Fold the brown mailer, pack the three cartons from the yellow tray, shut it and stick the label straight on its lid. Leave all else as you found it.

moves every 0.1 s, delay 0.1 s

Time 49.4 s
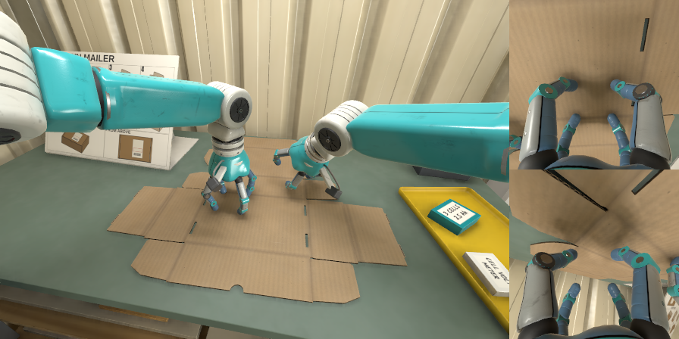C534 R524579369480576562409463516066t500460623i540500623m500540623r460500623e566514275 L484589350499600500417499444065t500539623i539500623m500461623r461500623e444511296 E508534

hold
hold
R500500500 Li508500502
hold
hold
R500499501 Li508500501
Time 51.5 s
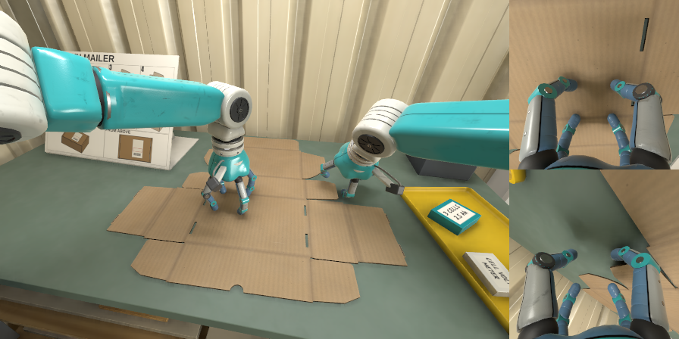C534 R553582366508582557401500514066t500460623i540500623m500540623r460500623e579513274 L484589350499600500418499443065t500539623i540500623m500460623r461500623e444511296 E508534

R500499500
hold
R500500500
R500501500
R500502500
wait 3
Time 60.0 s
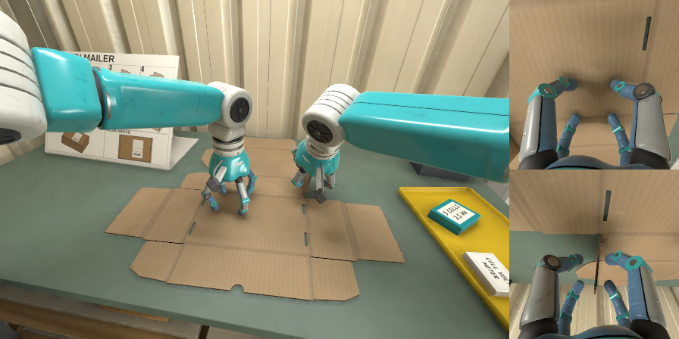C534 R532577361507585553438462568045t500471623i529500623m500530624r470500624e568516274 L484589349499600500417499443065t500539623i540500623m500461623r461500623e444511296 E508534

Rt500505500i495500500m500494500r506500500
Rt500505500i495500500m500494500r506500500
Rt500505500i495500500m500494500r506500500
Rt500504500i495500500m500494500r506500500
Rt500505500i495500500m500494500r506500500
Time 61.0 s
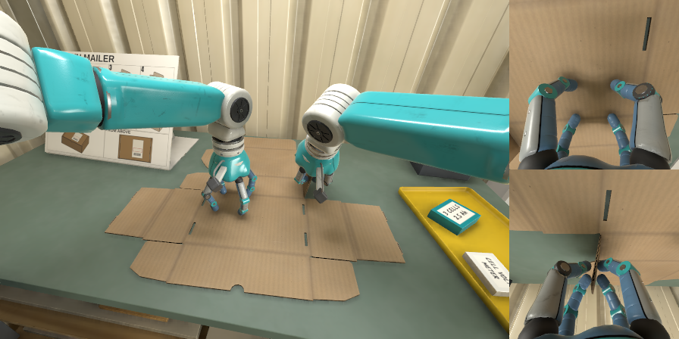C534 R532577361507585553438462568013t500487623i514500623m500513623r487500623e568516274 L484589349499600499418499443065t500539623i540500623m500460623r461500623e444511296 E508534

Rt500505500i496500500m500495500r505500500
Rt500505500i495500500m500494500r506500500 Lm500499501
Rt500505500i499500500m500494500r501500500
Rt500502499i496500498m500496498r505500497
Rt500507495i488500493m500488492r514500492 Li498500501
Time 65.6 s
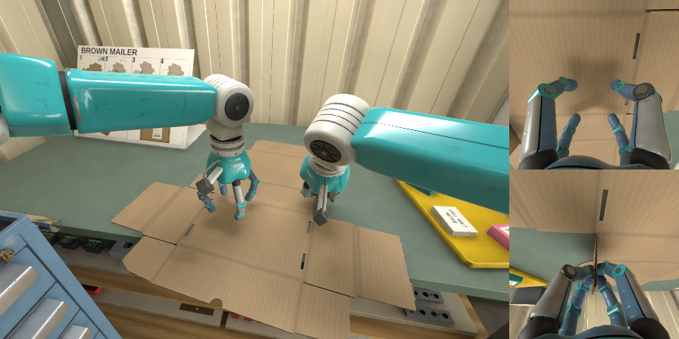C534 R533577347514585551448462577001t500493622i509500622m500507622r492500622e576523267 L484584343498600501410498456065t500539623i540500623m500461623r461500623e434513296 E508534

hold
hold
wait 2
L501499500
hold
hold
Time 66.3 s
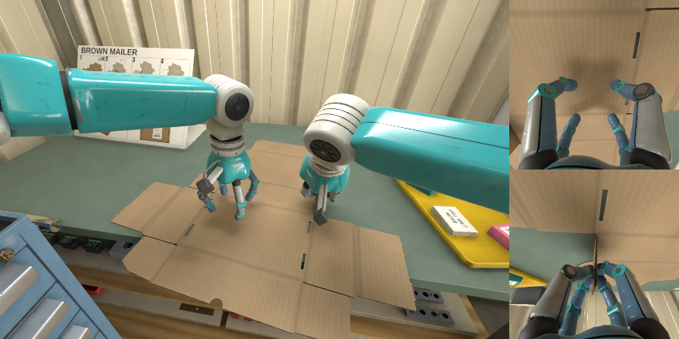C534 R533577347514585551448462577001t500493622i509500622m500507622r492500622e575523268 L485584343498600501410499455065t500539623i540500623m500461623r461500623e434513296 E508534

hold
E500506
E502521
E503534
E503533
hold
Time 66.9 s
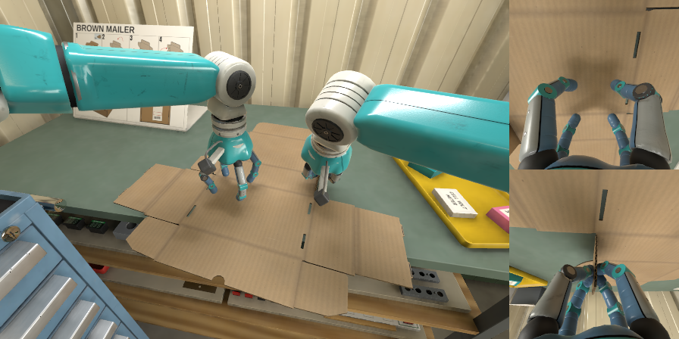C540 R534575348514585551449462577001t500493622i509500622m500507622r492500622e576521268 L486582344498600501410499456065t500539623i540500623m500461623r461500623e435511297 E509540

hold
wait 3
Ri482500488m499478484r520500486
Rt500513492i482500489m499479486r519500488
Rt500506496i491500495m500489494r510500495 L499500504
Rt500499500i500500501m500501500r500500501 L498503511
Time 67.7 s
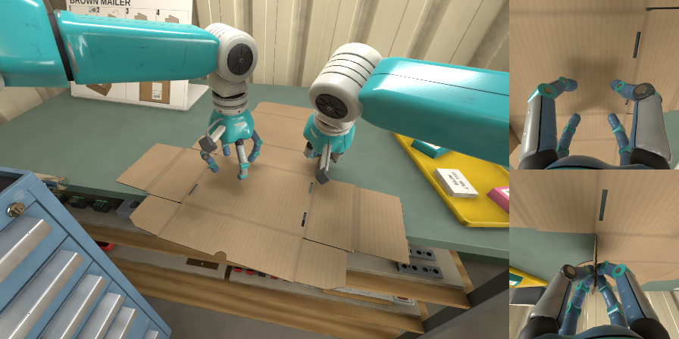C542 R535574348515585551449462577001t500493622i509500622m500507623r492500623e576520268 L486581344498600501410498457065t500539623i540500623m500461623r461500623e436510298 E509542

Rt500498500i502500500m500502500r499500500 L499508511
Rt500498500i503500500m500502500r497500500 L501514505
Rt500497500i504500499m500503499r496500499 L500513500
Rt500491500i509500500m500510500r490500500
Rt500481500i520500500m500520499r480500499 Lm500499501
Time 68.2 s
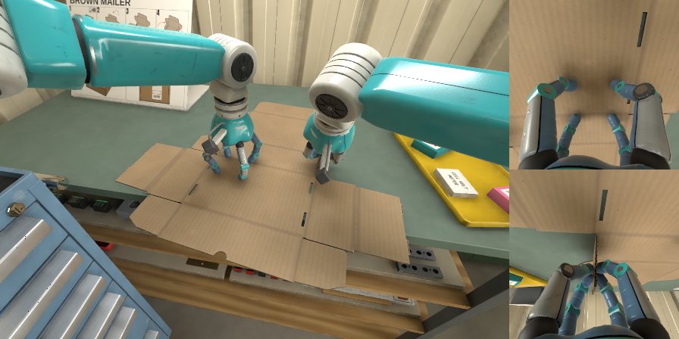C542 R535574348515585551449462577009t500489622i513500622m500511623r488500623e576520268 L486586348499600501410499457065t500539623i540500622m500461622r461500623e441510297 E509542

Rt500477501i524500501m500525501r476500500
Rt500479501i521500501m500522501r478500501 Li500500501
R500498500i512500500
Rr493500500 Li500500502
Ri502500500
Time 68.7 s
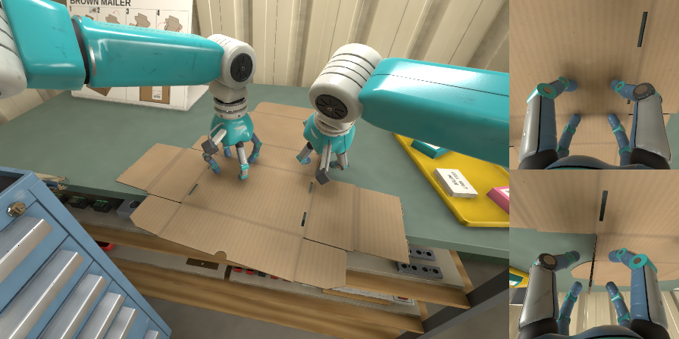C542 R535574348514585551449462577063t500462623i538500623m500538624r462500624e576520268 L486586348499600501410499457065t500539623i539500622m500461623r461500623e441510297 E509542

R499494499 Li501500502m500498502
R496477493501498499500 Lm500498501
R491463484503495499500
R483470471506488498500 Lm500497501
R475485460509481496500e520509487
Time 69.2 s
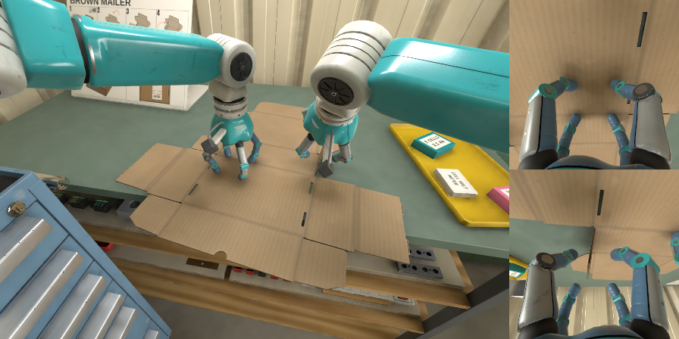C542 R532563344512583555444460573066t500461623i539500623m500540623r460500623e582521266 L486586348499600500410499457064t500539623i539500623m500461623r460500623e441509297 E509542

R471496455511478495500e518510485
R471499456511478496500
R471501456511477496500
R472501456511477495500
R472501456511477495500 Li502500501m500496500
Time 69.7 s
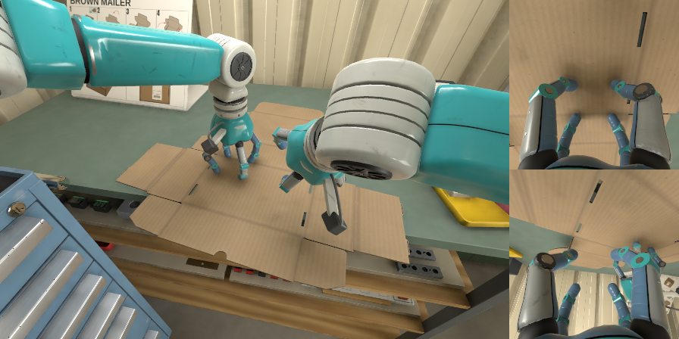C542 R515562318491568573416456531066t500461623i539500623m500540623r460500623e589526259 L486586348499600500410499457064t500539623i539500623m500461623r460500623e441510297 E509542

R471501456511478496500
R471502456511479496500e500505494
R471506457510480496500
R471513458507485497500
R472521459504491499500
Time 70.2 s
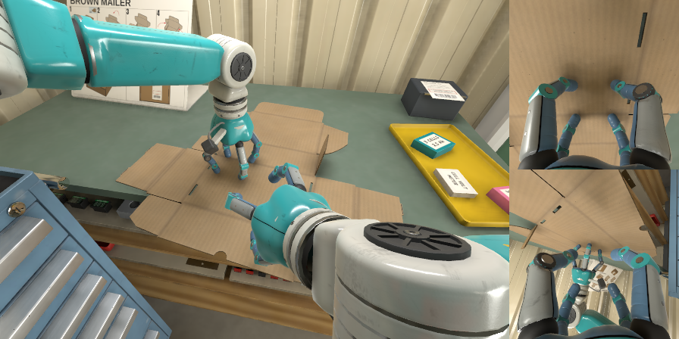C542 R499565295469556577408461491066t500461623i539500623m500540623r460500623e587530254 L486586348499600500410499457065t500539623i539500623m500460623r460500623e441509297 E509542

R473528462502495500500
R476528468e476518482 Li503500501
R486517481500500500500 Lm500497501
hold
R500500500
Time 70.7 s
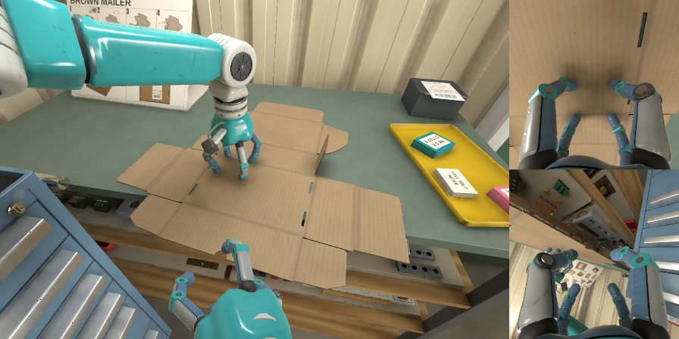C542 R489576282466555576409461487066t500461623i539500623m500540623r460500623e579538247 L486585348499600500410499456066t500539623i539500623m500460623r460500623e441509297 E509542

hold
R500502500
R503513500
R507524500
R509529501 Li504500502
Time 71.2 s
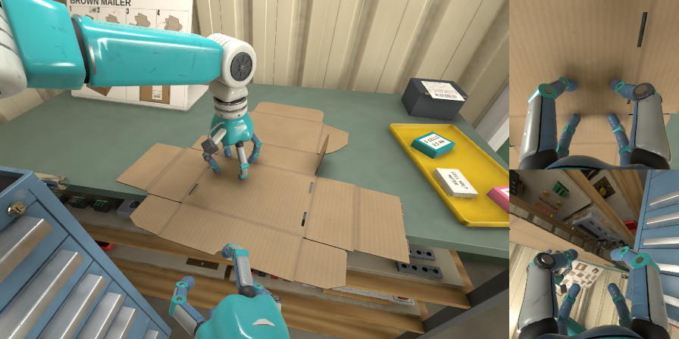C542 R490580282466555576409461487066t500461623i539500623m500540623r460500623e579538245 L486585348499600500410500457066t500539623i539500623m500460623r460500623e441510297 E509542

R509527505
R509516516e504496506
R509502523 Li504500501
R506485516499500500500
R502473505497500501500 Li505500501
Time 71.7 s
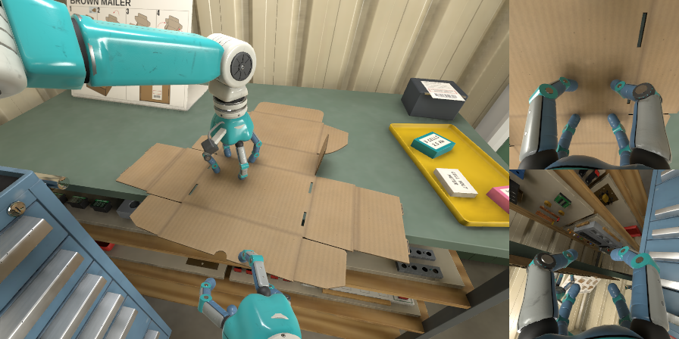C542 R495587289466555576409461487066t500461623i539500623m500540623r460500623e582537247 L486585348499600500410499457066t500539623i539500623m500460623r460500623e441509297 E509542

R502468504494500502500
R504468510492500502500 Lm500498501
R505470516491500502500e511481521
R506473521491500503500e511478523 Lm500501500
R507477526491500503500 Li506500502m500502499
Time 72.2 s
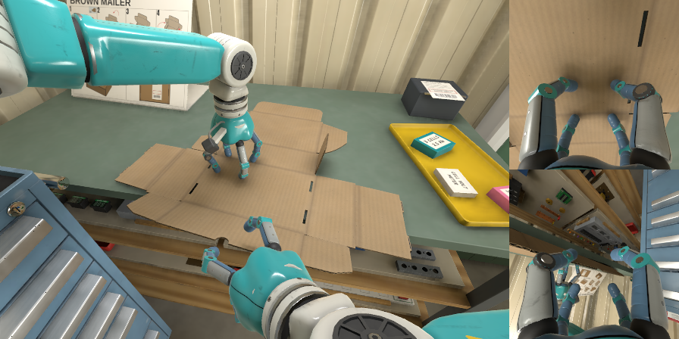C542 R496573293463563568411456493067t500460623i539500623m500540623r460500623e588529255 L486585348499600500410499456068t500539623i538500623m500458624r460500623e441509297 E509542

R509482530491499503500
R510488533491499503500 Li507500502m500503500
R510494533492500503500 Lm500503500
R511500533491500502500t500499500
R511505533491499503500 L498506498
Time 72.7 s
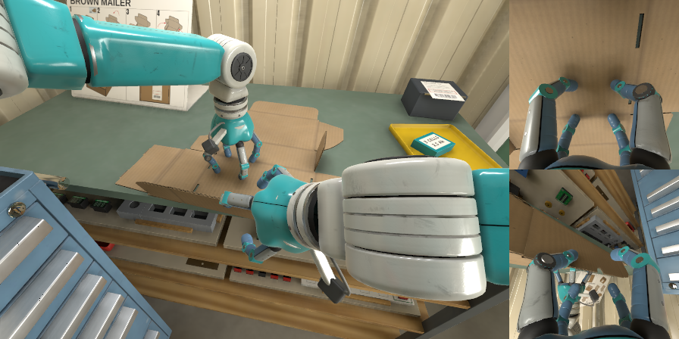C542 R501567307459571557414450501064t500462623i539500623m500540623r460500623e593518264 L486586348499600500410500456066t500539623i539500623m500460623r460500623e441509297 E509542

R512511532489500504500t500497500 Li507500501
R511514527488500504500t500496500
R507510518492500502500t500494501
Rt500492501
R502502502t500492501
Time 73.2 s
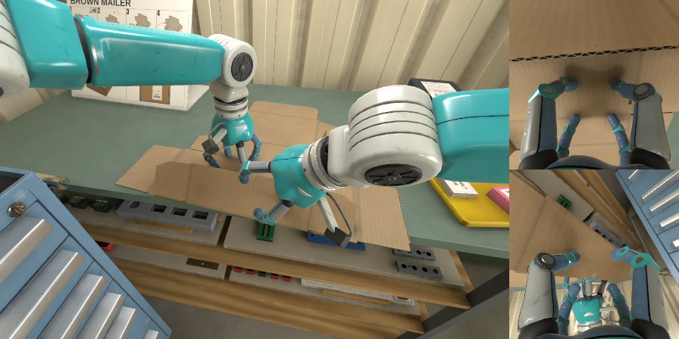C542 R504571318454577544417446509062t500464622i539500623m500540623r460500623e594512269 L486586348499600500410500457065t500539623i539500623m500460623r460500623e441509297 E509542

Rt500491501
R503497500
R507478497500501499500t500491502 Li507500502
R513462492500502497500
R526463484500503494500e524476502
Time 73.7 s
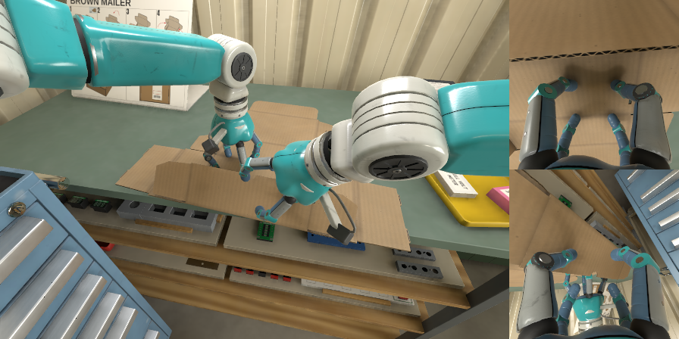C542 R506565317455578544416446510069t500457623i539500623m500540623r460500623e598508270 L486586348499600500410500457065t500539623i539500623m500460623r460500623e441509297 E509542

R538473477499504491500
R545481472499505490500t500501500
R545487472499505490500t500505499
R544501473499504492500
R539513476
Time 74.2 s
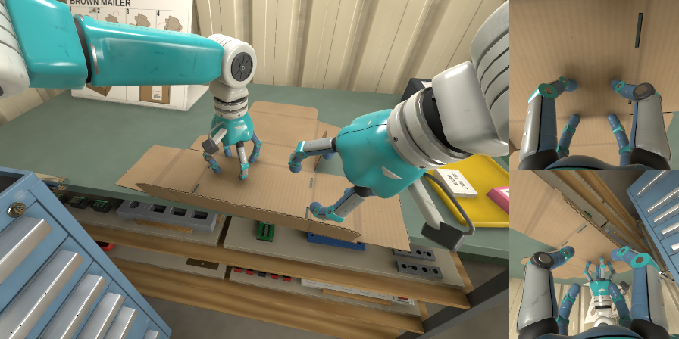C542 R527554304471584546410460517069t500458623i539500623m500540623r460500623e614499264 L486586348499600500410499457065t500539623i540500623m500460623r460500623e441509297 E509542

R524511485500501498500t500502500 Li507500502
R508504495500500499500
R500500500
hold
R500502500 Li508500501
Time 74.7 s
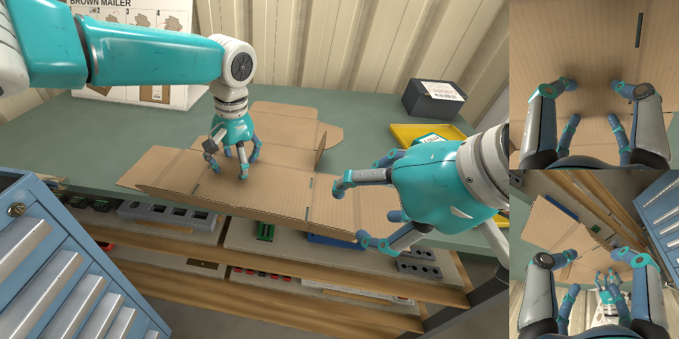C542 R535558299474585546409463518066t500460623i539500623m500540623r460500623e619500259 L486586348499600500410499457065t500539623i540500623m500461623r460500623e442509297 E509542

R501514500
R502527501
R503532501
R503532502
R504531507e495511497
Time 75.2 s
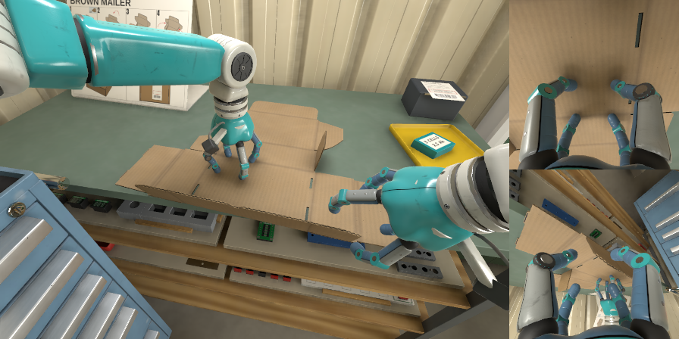C542 R536569300474585546409463518066t500460623i539500623m500540623r460500623e617507255 L486586348499600500410499457065t500539623i540500623m500461623r460500623e441509297 E509542

R505526511
R508511515 Lm500499500
R510497518
R510491521
R507492522 Li507500502
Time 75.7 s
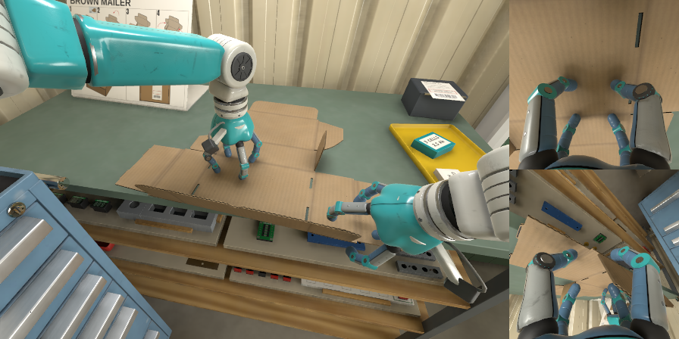C542 R541576308474585546409463518066t500460623i540500623m500540623r460500623e617505257 L486586348499600500410499457065t500539623i540500623m500461623r460500623e441509297 E509542

R503492523
R499492523
R495492522500499500500
R491492520500498500500 Lm500499501
R486490516501495499500
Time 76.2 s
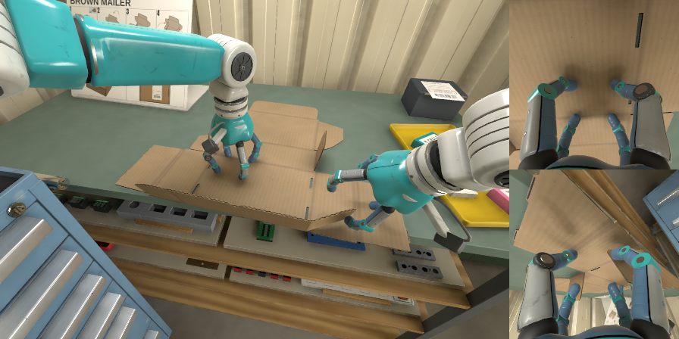C542 R540573319474585546409462517066t500460623i541500623m500540623r460500623e613501263 L486586348499600500410499457065t500539623i540500623m500461623r460500623e441509297 E509542

R483489512501491498500i498500500
R481489508501487498500
R481490505502484498500
R482492501502483498500
R483492500502483498500
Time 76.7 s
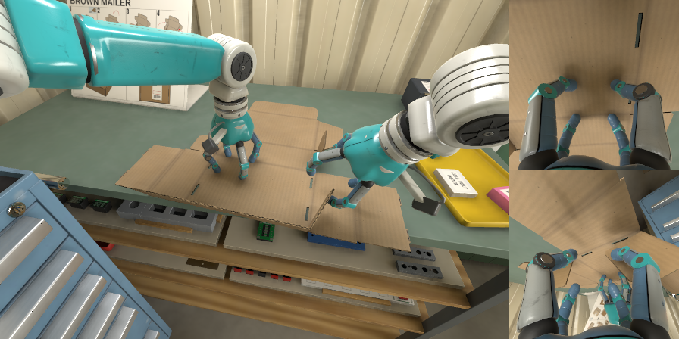C542 R531568324467585542406466496066t500460623i540500623m500540623r460500623e607495271 L486586348499600500410499457065t500539623i540500623m500461623r460500623e441509297 E509542

R484493499503482498500
R484493498503482498500
R484495496503482498500
R484496495503482498500e487485512 Lm500498500
R486497495503483498500i499500499e487486511
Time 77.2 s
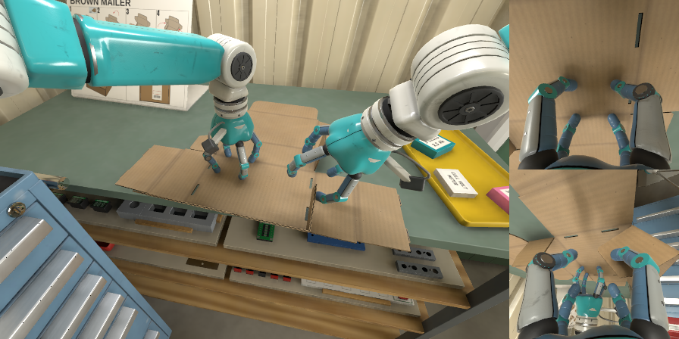C542 R522565322458584534412471463066t500460623i539500623m500540623r460500623e602487277 L486586348499600500410500457065t500539623i540500623m500461623r460500623e441509297 E509542

R485497495503483498500e487487510
R485497494502482498500e487487509
R485497494502482498500
R485498492503482498500i501500500
R484500490504482499500
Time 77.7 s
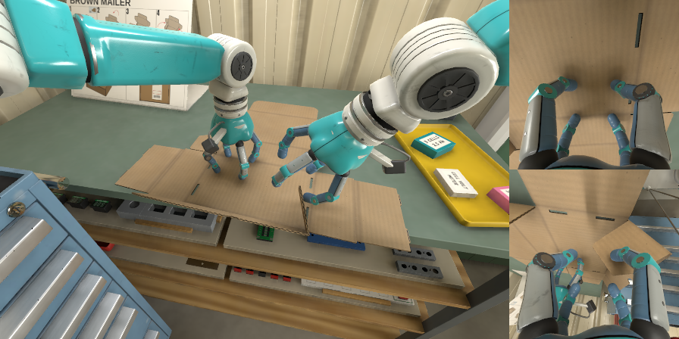C542 R514564319452585523427477435066t500460623i539500622m500540623r460500623e595481282 L486586348499600500410499457065t500539623i540500623m500460623r460500623e441509297 E509542

R484501488504482499500i501500501
R484502487503484499500
R484505485501490499500
R486507485 Lm500498501
R492505490500499500500
